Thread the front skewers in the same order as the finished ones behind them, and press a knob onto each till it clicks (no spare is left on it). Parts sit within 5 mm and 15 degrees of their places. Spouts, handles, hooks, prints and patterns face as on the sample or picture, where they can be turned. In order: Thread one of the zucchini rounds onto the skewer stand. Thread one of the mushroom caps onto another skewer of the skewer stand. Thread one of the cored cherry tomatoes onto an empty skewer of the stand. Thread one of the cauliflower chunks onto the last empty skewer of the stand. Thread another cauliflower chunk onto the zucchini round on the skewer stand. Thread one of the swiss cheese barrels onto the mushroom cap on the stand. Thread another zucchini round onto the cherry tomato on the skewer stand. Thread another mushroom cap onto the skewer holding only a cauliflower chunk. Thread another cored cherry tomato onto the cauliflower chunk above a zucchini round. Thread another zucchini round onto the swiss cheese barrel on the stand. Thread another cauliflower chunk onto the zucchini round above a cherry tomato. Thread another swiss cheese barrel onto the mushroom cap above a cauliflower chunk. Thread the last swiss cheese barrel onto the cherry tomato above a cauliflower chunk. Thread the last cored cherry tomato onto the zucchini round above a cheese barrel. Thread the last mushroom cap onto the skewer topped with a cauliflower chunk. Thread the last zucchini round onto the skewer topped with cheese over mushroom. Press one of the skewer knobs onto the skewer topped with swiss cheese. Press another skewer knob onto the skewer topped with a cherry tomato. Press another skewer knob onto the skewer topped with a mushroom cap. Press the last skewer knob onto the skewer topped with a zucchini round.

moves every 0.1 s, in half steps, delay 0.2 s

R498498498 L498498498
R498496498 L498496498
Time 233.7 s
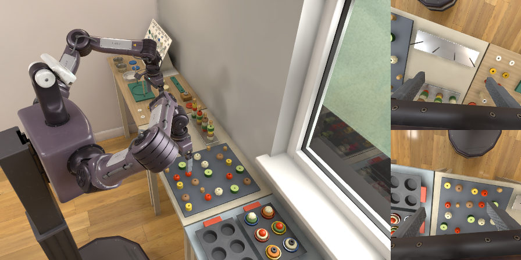C541 R482726458500600500440500580110e472640384 L447731575500600500439500579110e374649557

R498488498e501488506 L498488498e506490499
R498476498e503476505 L498476498e506478499
R498464498e503464505 L498464498e506468501
R498456498e501458506 L498456498e508462498
R498448498e499454504 L498448498e507458496
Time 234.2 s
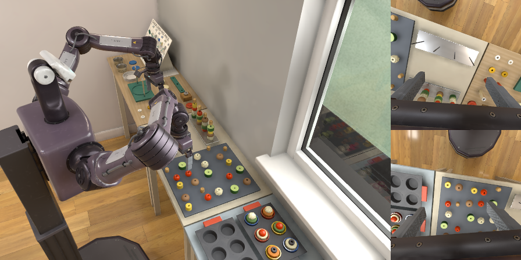C541 R482722458500600500440500580110e472637384 L447727575500600500439500579110e374646556

R498448498e499454504 L498448498e507458496
R498454500e501456506 L498454498e508458498
R498460500e502458508 L498460498e508460498
R498460498e501460506 L498460498e508462498
R498460498e503462505 L498462498e506464499
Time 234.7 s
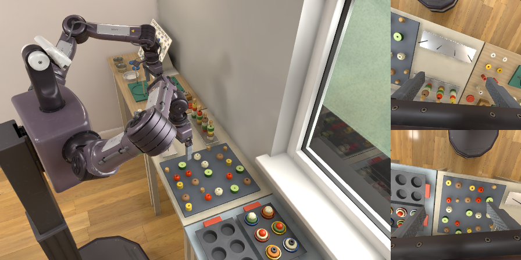C541 R482709458500600500440500580110e471625384 L447713575500600500439500579110e374634556

R498460498e503460505 L498460498e506464499
R498458498e501458506 L498458498e508462498
R498458498e501458506 L498456498e508462498
R498458498e501460506 L498458498e508462498
R498462498e503462505 L498464498e506464501
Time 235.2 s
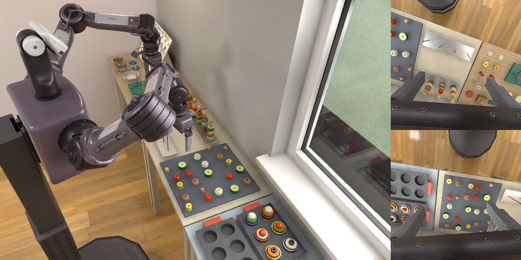C541 R482698458500600500440500580110e471614384 L447702575500600500439500579110e374623556

R498462498e503460505 L498462498e506464501
R498460498e503458505 L498460498e508462498
R498458498e501458506 L498458498e508460498
R498458498e501458506 L495458497e508462498
R498462498e504460507 L495460497e506464499
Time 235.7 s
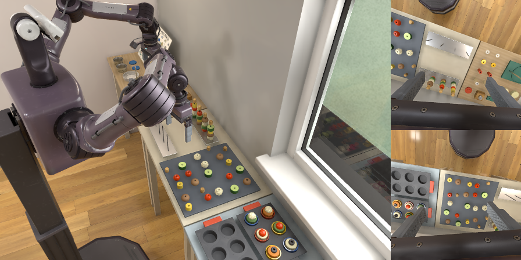C541 R482686458500600500440500580110e471600384 L447690575500600500439500579110e374610556

R498470498e506464507 L498470498e508468500
R498482498e506474507 L498482498e509478502
R498492498
L498498498
hold
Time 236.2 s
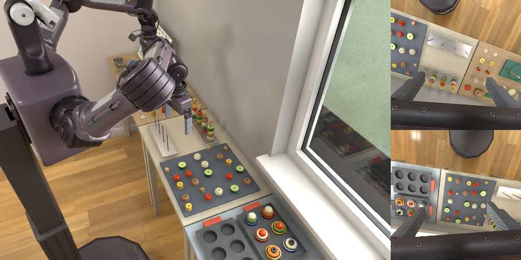C541 R482679458500600500440500580110e472593384 L447684575500600500439500579110e374602557

hold
hold
B500500499
B501500494
B502500485
B503499474
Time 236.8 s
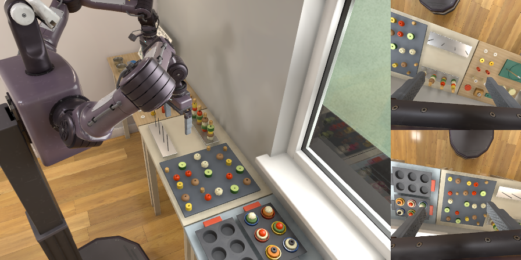C541 R482679458500600500440500580110e471593384 L447684575500600500439500580110e375602557

B504499464
B505499456
B506498448
B507498441
B508498434
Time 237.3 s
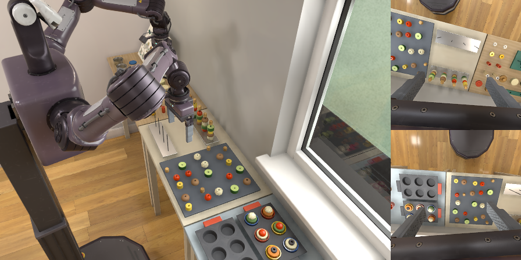C541 R485679447500600500449500586110e466592375 L463684567500600500449500586110e389602557

B508498429
B508497426
B509497424
B509497422
B509498422
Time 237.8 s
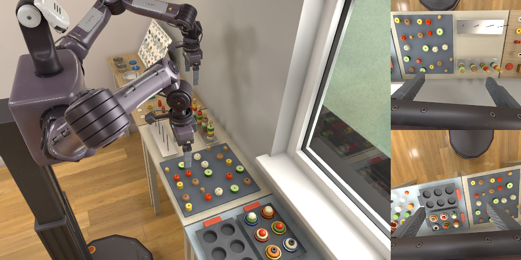C541 R487679419500600500473500596110e450593354 L497684541500600500472500596110e422602550

B508498424
B508497427
B508497431
B508498437
B507499444
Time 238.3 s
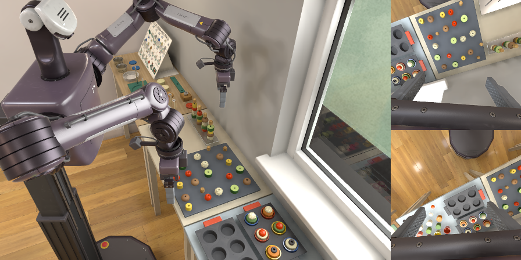C541 R480679387500600500502500600110e425593336 L525684501500600500502500600110e456602532

B506499451
B504499459
B503499468
B502499478
R497498503 B502499488
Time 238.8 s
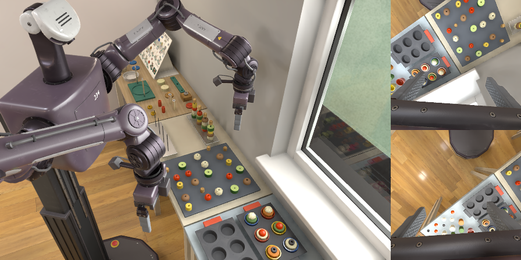C541 R470679367500600500523500597110e406593329 L538684469500600500522500597110e477602513

hold
hold
hold
hold
hold
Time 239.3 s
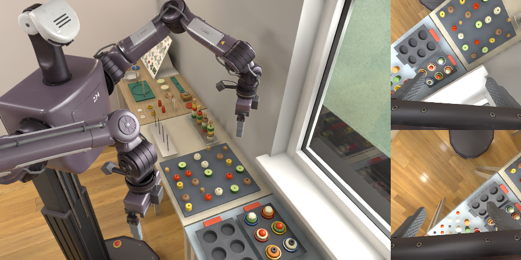C541 R467679363500600500527500596110e402593328 L539684462500600500527500596110e480602509

hold
hold
hold
hold
hold
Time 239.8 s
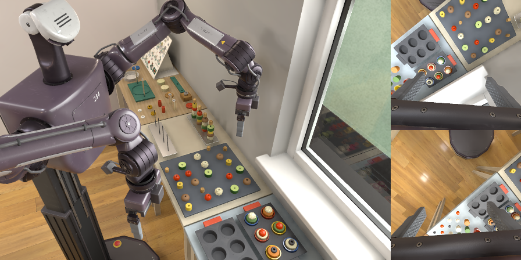C541 R467679363500600500527500596110e402593328 L539684462500600500527500596110e480602509

L496498501500524500500
L496498501500550500500
L496498501500572500500
L498500500500586500500e494484483
L498498500500592500500
L496498501500594498500e498494490
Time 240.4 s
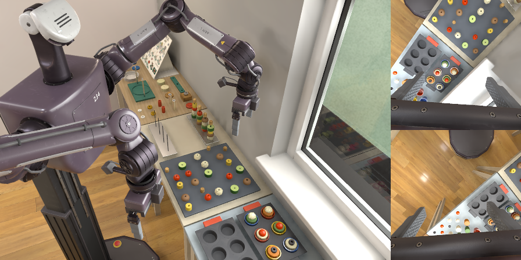C541 R467679364500600500527500596110e402593328 L539684462500600500558500582110e480601508

L496498501500594500500
L498498502500594500500e505504493
L498498502500594500500
L495504505500588500500e506506499
L488516513503560497500
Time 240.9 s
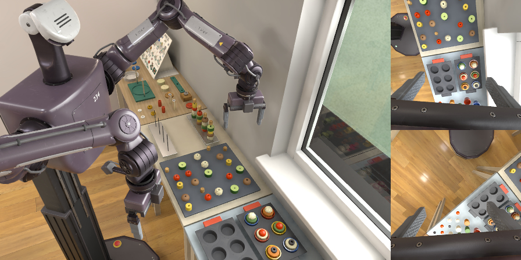C541 R467679363500600500527500596110e402593328 L539683462500600500600500506110e478598507

L479536527505534497500
L472550539509526496500e506526536
L465562548511528494500e507534543
L466568550511528494500e504538548
L466570552511530494500e501538545
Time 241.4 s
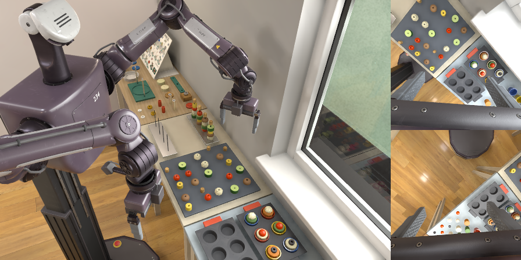C541 R467679363500600500527500596110e402592328 L535691467502600505589500454110e478601513

L466568550510530492500e500544547
L465566546510530490500e498544547
L465566546510530490500e496548546
L467566546508530490500e491556551
L467566546508530490500e486570556
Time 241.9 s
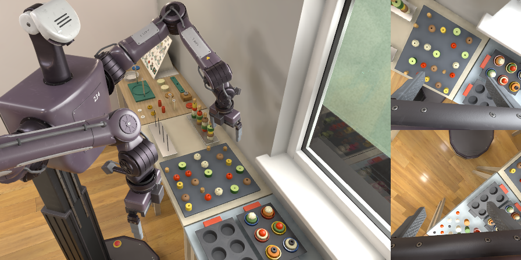C541 R467679364500600500527500596110e402592328 L526712483514598513570500428110e477615530

L467566546508530490500e478576558
L467568548508530488500e464574561
L469566546505530487500e453572559
L467566544505530487500e443570559
L467566544505530487500e428562556
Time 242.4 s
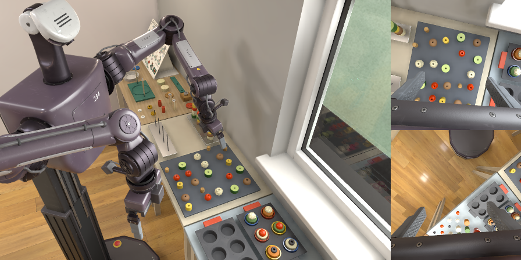C541 R467679364500600500527500596110e402593328 L517732495528595514546500411110e468635548

L468566544503530487500e419546550
L468566544503532487500e417528544
L468566542503532485500
L470562539501530485500
L475550534499524488500
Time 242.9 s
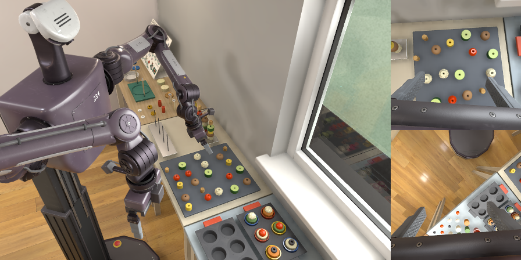C541 R467679364500600500527500596110e402593328 L509749507541591509521500402110e451645559

L480538523500520490500
L490520510
hold
hold
hold
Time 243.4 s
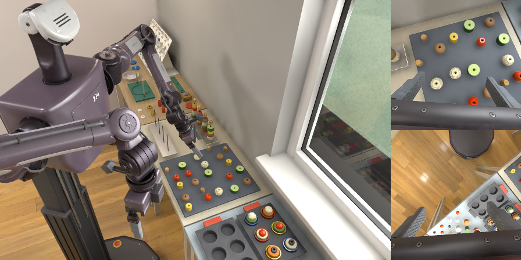C541 R467679364500600500527500596110e402593328 L504761515550587501502501400110e440646563

hold
hold
L496496499
L495496497
hold
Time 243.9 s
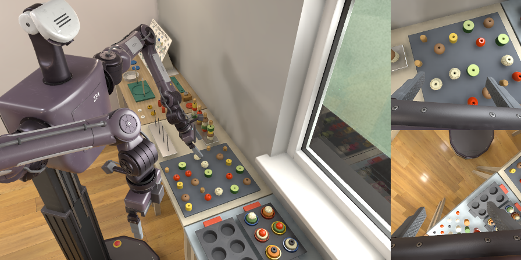C541 R467679364500600500527500596110e402593328 L504761515550587501501500400110e440646563

hold
hold
L481512498500498500460
L465528497500492500460
L450540496500488500460
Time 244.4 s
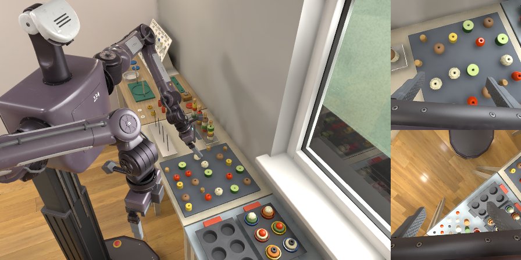C541 R467679364500600500527500596110e402593328 L503761515550586501502500400110e440646563

L444546496500486500500e534522485
L438550495500486500460e529534484
L438550495500486500462e527540484
L446542495500488500500e523536485
L460528494500490498500e512532489
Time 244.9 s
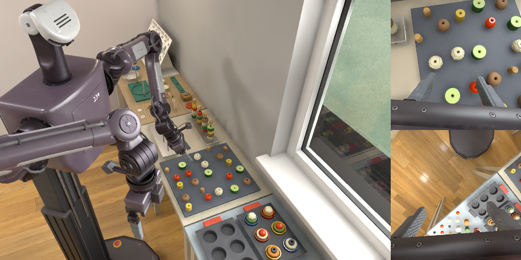C541 R467679364500600500527500596110e402593328 L487775514549587507515500401059e448653559

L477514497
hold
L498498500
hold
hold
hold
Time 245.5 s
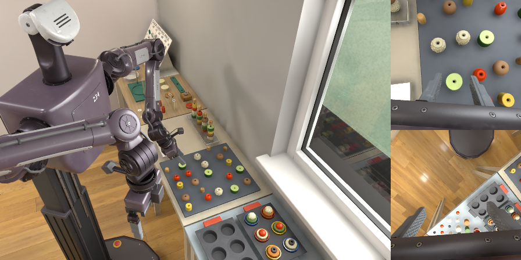C541 R467679364500600500527500596110e402593328 L482779513549586509519500402050e450658558

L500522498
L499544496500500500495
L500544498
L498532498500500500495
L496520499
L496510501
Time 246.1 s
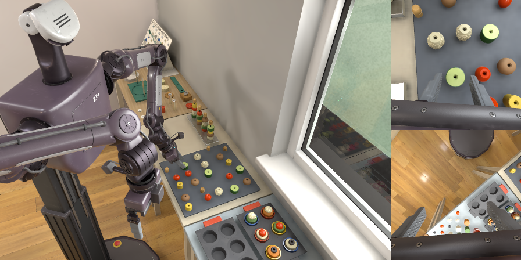C541 R467679364500600500527500596110e402593328 L483787513549586509519500402050e453663555

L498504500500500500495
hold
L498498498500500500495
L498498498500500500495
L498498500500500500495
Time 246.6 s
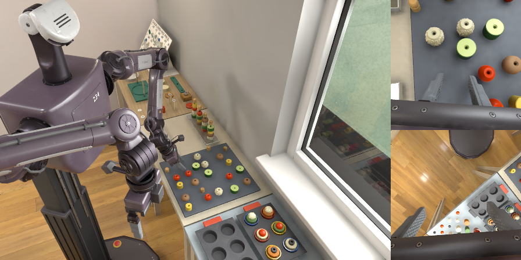C541 R467679364500600500527500596110e402593328 L482790513549587509519500402041e455665553

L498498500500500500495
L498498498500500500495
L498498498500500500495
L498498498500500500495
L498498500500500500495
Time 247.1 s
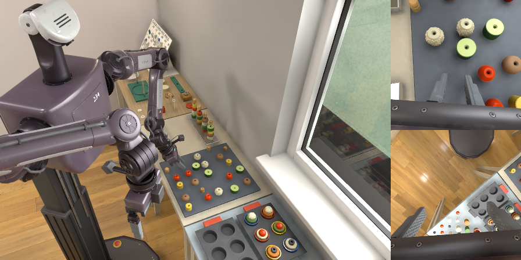C541 R467679364500600500527500596110e402593328 L482790513549587509519500402030e454665553

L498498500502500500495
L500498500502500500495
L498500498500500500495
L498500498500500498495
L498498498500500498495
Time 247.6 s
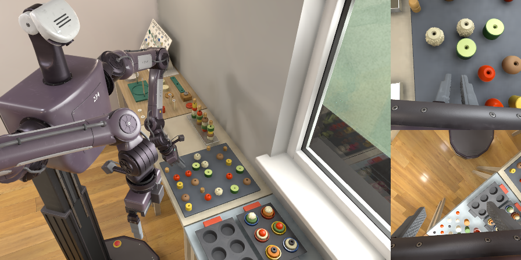C541 R467679364500600500527500596110e402593328 L483790513549587510519500402016e455665553

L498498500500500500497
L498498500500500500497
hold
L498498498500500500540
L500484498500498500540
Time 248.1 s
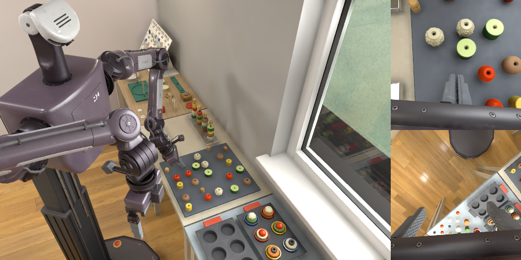C541 R467679364500600500527500596110e402593328 L483790513549586510519500402003e455665553

L506458499500494500540
L520450500500486500540
L538460498500476500535
L551476497500470500500
L553490497500466500500
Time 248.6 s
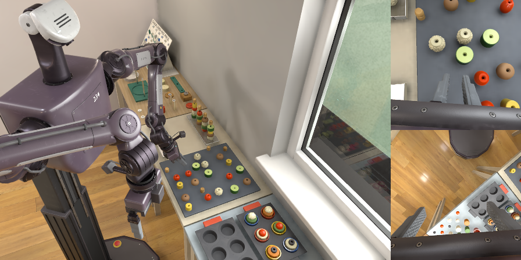C541 R467679364500600500527500596110e402593328 L486782513548587513527500404037e452660556

L547496498500470500500
L535496499500476500500
L518498500500484500500
L504498501
hold
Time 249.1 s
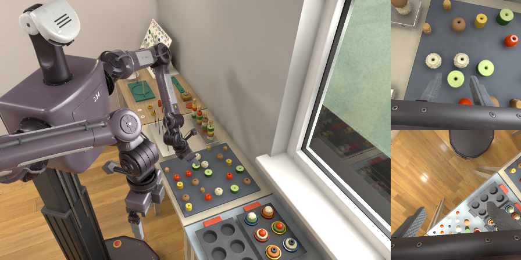C541 R467679364500600500527500596110e402593328 L498780512544587525550499414050e457663553

hold
hold
hold
L500500498
L500502498
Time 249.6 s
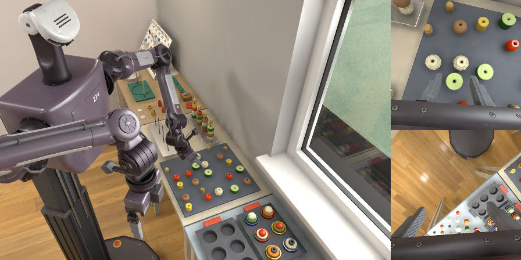C541 R467679364500600500527500596110e402593328 L499780512543587526553500415050e457663553

hold
hold
L498502500
L498518500
L498536500500500500495
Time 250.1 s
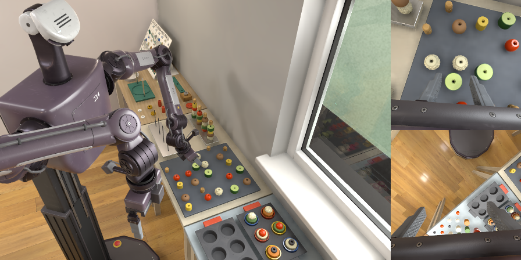C541 R467679364500600500527500596110e402593328 L499780512543587526553499415050e457664552

L496540501
L496532501500500500495
L498518498e513510485
L498510498500500500495
hold
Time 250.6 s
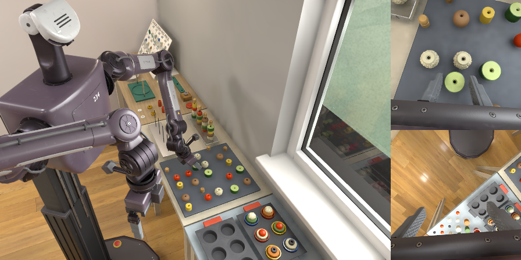C541 R467679364500600500527500596110e402593328 L499788513543587526553500415045e459668549

L496500501500500500495
L496498501500500500495
hold
hold
hold
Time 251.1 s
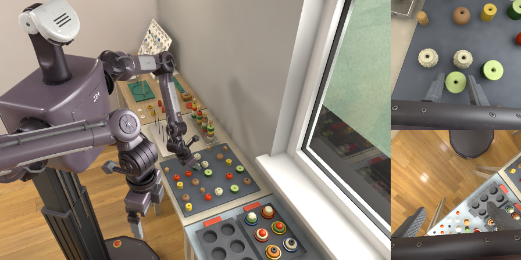C541 R467679364500600500527500596110e402592328 L499790513543587526553500415040e461669548

hold
L498498498500500500504
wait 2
L500500500500500500504
hold
L495486505
L486464513
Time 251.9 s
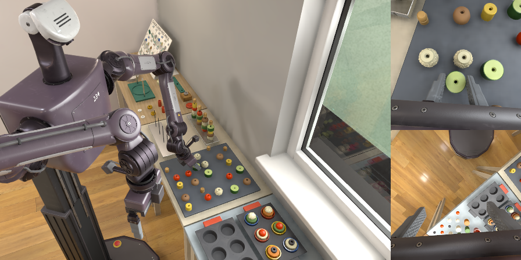C541 R467679364500600500527500596110e402592328 L499790512542587526553500415037e461669548

L479442525502502500500
L473424535
L468416542500502498500
L463416547500504498500
L456424552500504500500
